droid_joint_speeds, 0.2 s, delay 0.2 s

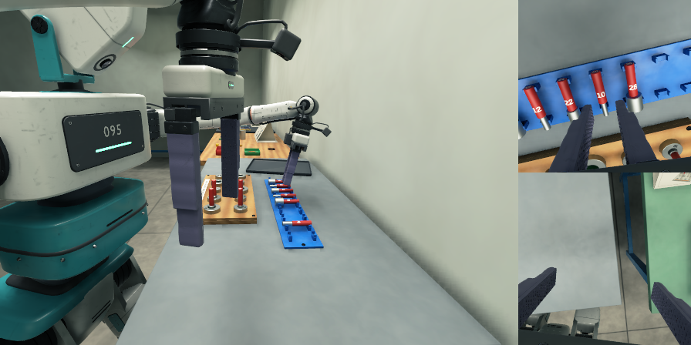R joints 120 37 -91 98 116 -103 64, 420 -160 225, 0 0 -100, 0 -100 0, 128. L joints 90 58 -78 73 -84 111 28, 469 411 84, -21 -10 -97, 20 -98 6, 31. Torso joints 333. Base. Camera 534 -454 367, -18 94 -29, 98 19 2

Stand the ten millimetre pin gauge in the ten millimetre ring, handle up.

[0.00, 0.00, 0.00, 0.00, 0.00, 0.00, 0.00, 0.00, -0.05, -0.06, -0.03, -0.10, -0.02, -0.02, 0.00, 0.76, 0.000, 0.000, 0.000, 0.00]
